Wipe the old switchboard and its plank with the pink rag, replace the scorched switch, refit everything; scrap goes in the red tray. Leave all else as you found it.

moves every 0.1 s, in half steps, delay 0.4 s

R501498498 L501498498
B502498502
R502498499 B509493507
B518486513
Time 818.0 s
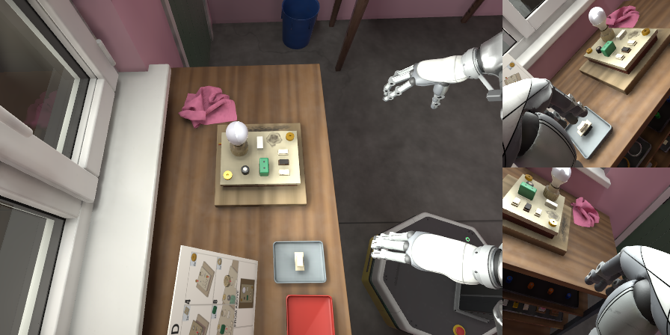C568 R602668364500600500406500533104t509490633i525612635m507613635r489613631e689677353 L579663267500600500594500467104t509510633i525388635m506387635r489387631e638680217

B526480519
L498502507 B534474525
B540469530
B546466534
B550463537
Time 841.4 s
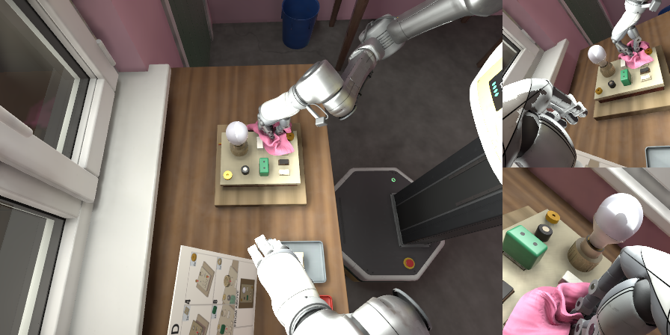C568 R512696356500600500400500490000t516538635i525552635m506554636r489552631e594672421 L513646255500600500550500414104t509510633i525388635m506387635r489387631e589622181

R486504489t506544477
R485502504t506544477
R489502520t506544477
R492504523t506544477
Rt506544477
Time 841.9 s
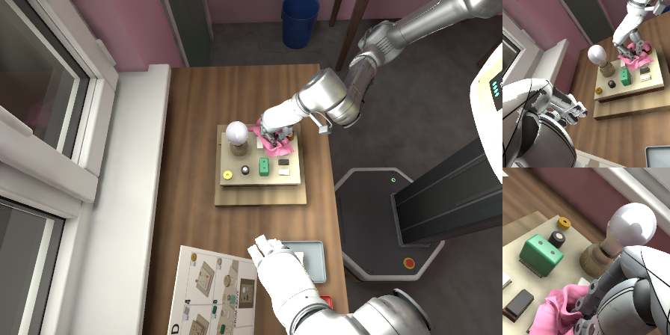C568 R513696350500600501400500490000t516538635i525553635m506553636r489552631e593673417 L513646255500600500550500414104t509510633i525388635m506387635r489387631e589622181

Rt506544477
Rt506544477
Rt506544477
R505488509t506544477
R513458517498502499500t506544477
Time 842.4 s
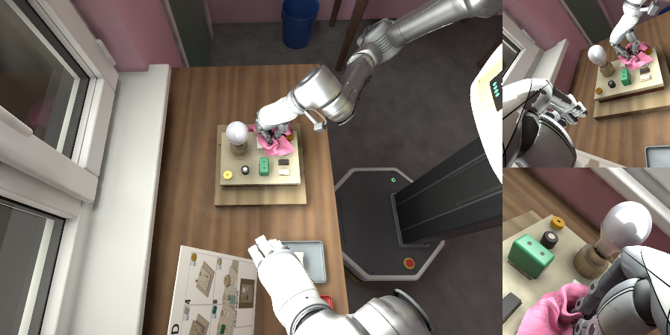C568 R511696352500600500400500490000t516538635i525553635m507553636r489552631e592672418 L513646255500600500550500414104t509510633i525388635m506387635r489387631e589622181

R530450533492504500500t506544477
R554470551485508500500t506544477
R563500559483510499500t506544477
R557522552485510498500t506544477
R540538538489508499500t506544477
R518550520t506544477e546500516
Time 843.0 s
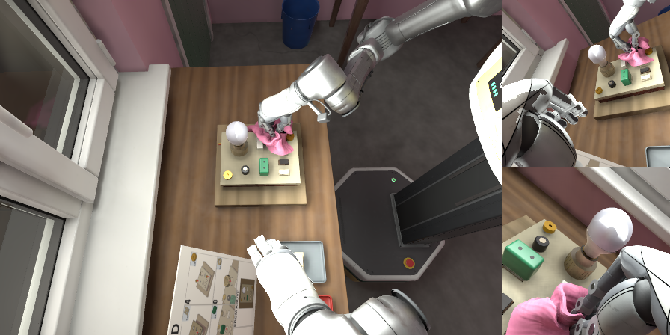C568 R513690356500600498400499492000t516538635i525553635m506553636r489552631e594672421 L513646255500600500550500414104t509510633i525388635m506387635r489387631e589622181

R504554507t506544477
R502556501t506544477
R504542501t506544477
R502518501t506544477
Rt506544477
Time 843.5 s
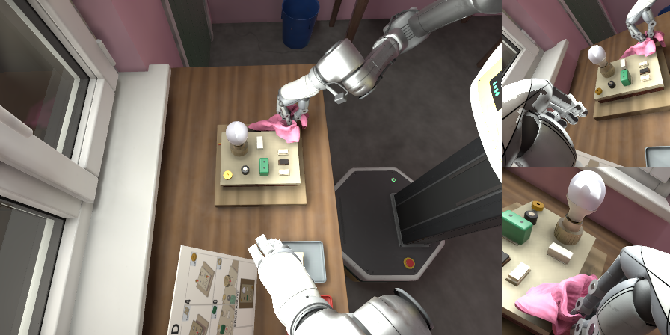C568 R525696367500599486400500499000t516538635i525553635m506553636r489552631e614673430 L513646255500600500550500414104t509510633i525388635m506387635r489387631e589622181

Rt506544477
Rt506544477
Rt506544477
Rt506544477
Rt506544477
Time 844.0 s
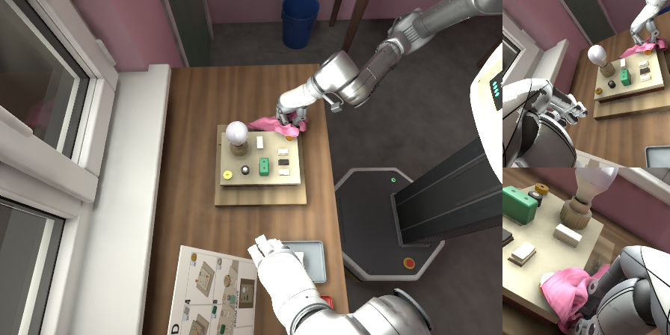C568 R525704367500599486400499499000t516538635i525553635m506553636r489552631e618674429 L513646255500600500550500414104t509510633i525388635m506387635r489387631e589622181

Rt506544477
Rt506544477
R502504501t506544477
Rt506544477
R502502501t506544477
R482502501t506544477
R451502502t506544477
R432502501t506544477
R429500500t506544477
R431500499t506544477
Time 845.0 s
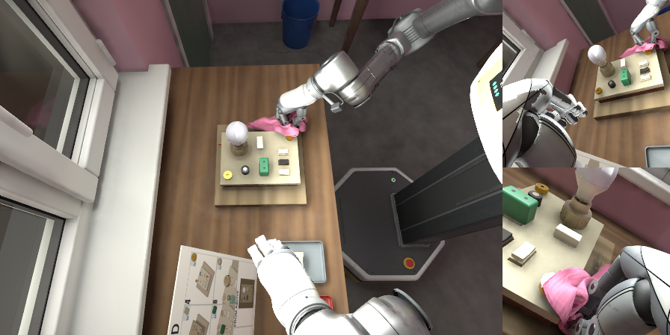C568 R525704367500599486400499499000t516538635i525553635m506553636r489552631e618674429 L513646255500600500550500414104t509510633i525388635m506387635r489387631e589622181

R431500499t506544477
R432500501t506544477
R432500501t506544477
R430500502t506544477
R429500500t506544477
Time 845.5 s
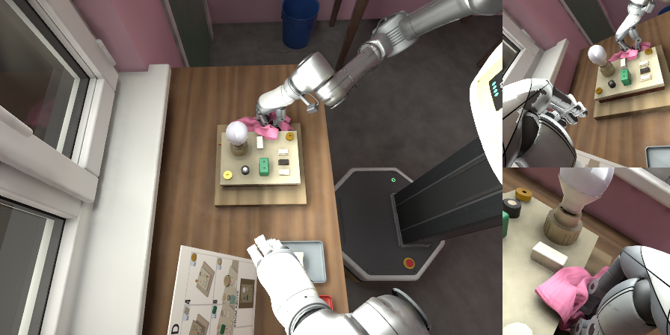C568 R509705367500599487400500499000t516538635i525553635m506553636r489552631e604673426 L513646255500600500550500414104t509510633i525388635m506387635r489387631e589622181

R431500499t506544477
R434500501t506544477
R475500501t506544477
R532502501t506544477
R568502503t506544477
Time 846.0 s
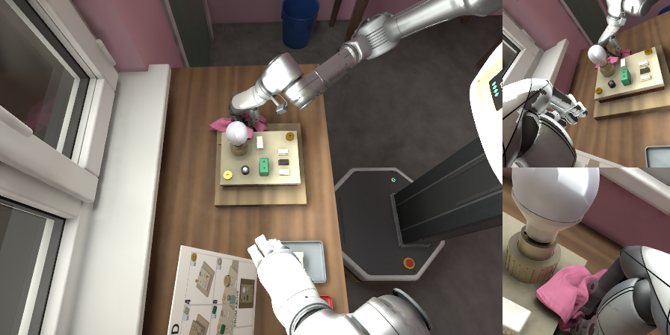C568 R489705366501599486400500499000t516538635i525553635m506553636r489552631e588669421 L513646255500600500550500414104t509510633i525388635m506387635r489387631e589622181

R578502502t506544477
R578504502t506544477
R578504502t506544477
R575506501t506544477
R576506503t506544477
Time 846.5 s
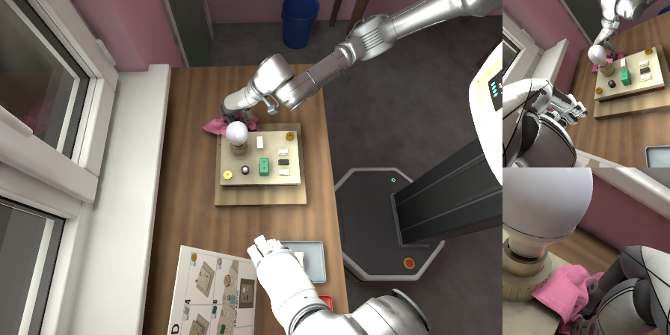C568 R487705366500599487400500499000t516538635i525553635m506553636r489552631e587670420 L513646255500600500550500414104t509510633i525388635m506387635r489387631e589622181

R578504502t506544477
R580504502t506544477
R577504501t506544477
R575504501t506544477
R554504501t506544477
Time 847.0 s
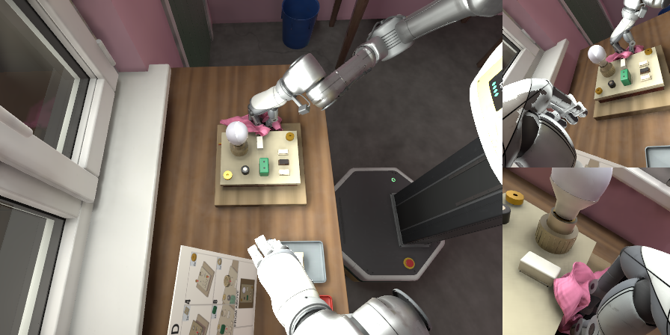C568 R507705367499599487400499499000t516538635i525553635m506553636r489553631e604674424 L513646255500600500550500414104t509510633i525388635m506387635r489387631e589622181

R528504502t506544477
Rt506544477
Rt506544477
Rt506544477
R504500501t506544477
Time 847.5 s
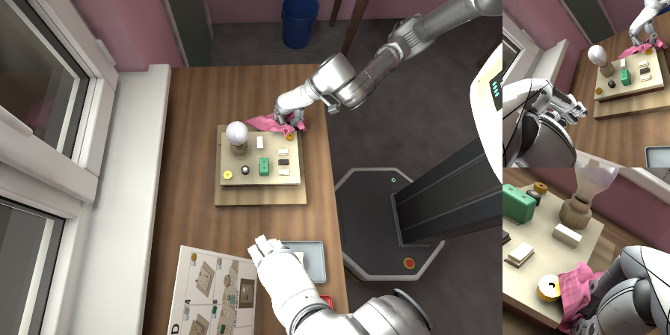C568 R524705367499599487400499499000t516538635i525553635m506553636r489553631e619676426 L513646255500600500550500414104t509510633i525388635m506387635r489387631e589622181

R501474502t506544477
R492434507500498500500t506544477
R461432517502492499500t506544477
R427458528504486501500t506544477
R406476536506484500500t506544477e411460532
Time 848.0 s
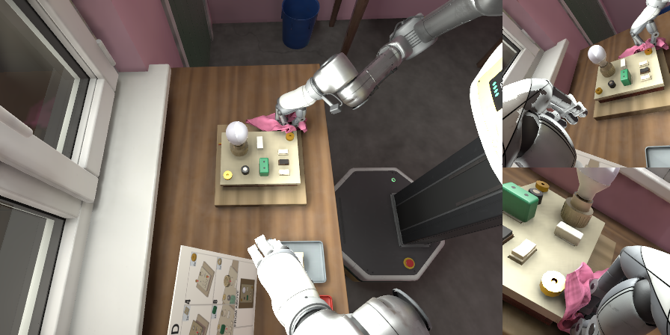C568 R525705367500599487400500499000t516538635i525553635m506553636r489553631e619676426 L513646255500600500550500414104t509510633i525388635m506387635r489387631e589622181

R402482537506486500500t506544477e414456527
R402484537505486503500t506544477e421456521
R402486537505486503500t506544477
R403486539505486503500t506544477
R403486539505484503500t506544477
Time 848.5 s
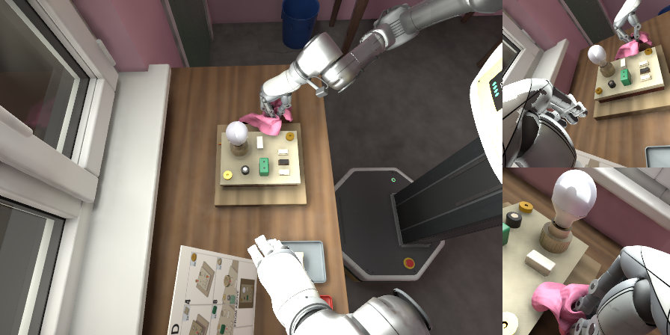C568 R511694372501599490400500490000t516538635i525553635m506553636r489552631e603669431 L513646255500600500550500414104t509510633i525388635m506387635r489387631e589622181

R400488537505484503500t506544477
R400488537506484505500t506544477
R403486539506486505500t506544477
R405488538506486505500t506544477
R433508526506490505500t506544477
